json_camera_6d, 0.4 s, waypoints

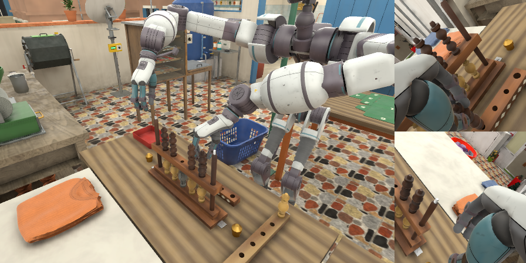R -198 -111 913, 0 87 49, -38 45 -81, 37, tips 21 30 153, 34 87 155, 10 87 154. L 29 89 871, -7 91 41, 96 -5 28, 10, tips 22 -43 153, 34 -72 155, 9 -75 155. Base. Camera 623, 0 -87 -49
{"right": {"position": [-0.198, -0.111, 0.913], "rotation": [0.926, 0.185, -0.331, -0.379, 0.451, -0.808], "gripper": 0.037, "thumb": [0.021, 0.030, 0.153], "index": [0.034, 0.087, 0.155], "middle": [0.010, 0.087, 0.154]}, "left": {"position": [0.029, 0.089, 0.871], "rotation": [-0.279, -0.416, 0.866, 0.958, -0.054, 0.282], "gripper": 0.010, "thumb": [0.022, -0.043, 0.153], "index": [0.034, -0.072, 0.155], "middle": [0.009, -0.075, 0.155]}, "base": [0.000, 0.000, 0.000]}

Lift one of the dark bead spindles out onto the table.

{"right": {"position": [-0.198, -0.111, 0.913], "rotation": [0.923, 0.188, -0.336, -0.385, 0.452, -0.805], "gripper": 0.036, "thumb": [0.021, 0.030, 0.153], "index": [0.034, 0.086, 0.155], "middle": [0.010, 0.087, 0.154]}, "left": {"position": [0.028, 0.093, 0.872], "rotation": [-0.282, -0.415, 0.865, 0.957, -0.063, 0.282], "gripper": 0.000, "thumb": [0.023, -0.056, 0.149], "index": [0.033, -0.066, 0.153], "middle": [0.008, -0.069, 0.152]}, "base": [0.000, 0.000, 0.000]}
